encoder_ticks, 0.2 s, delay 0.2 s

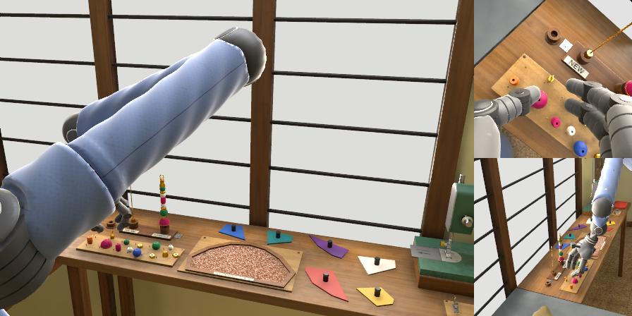R joints 116 27 -118 131 -61 -20 -115, 669 -38 875, 45 12 -88, 54 -83 17, 34, tips 0 -29 176, 15 27 178, -15 28 178. Torso joints 571. Camera -345 -691 1493, 91 24 -33, 25 -97 1
3372,2350,702,3541,1352,1816,739,34,0,-29,176,15,27,178,-15,28,178,571

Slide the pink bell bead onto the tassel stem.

3367,2346,701,3550,1363,1813,763,33,0,-29,176,15,26,178,-15,27,178,572
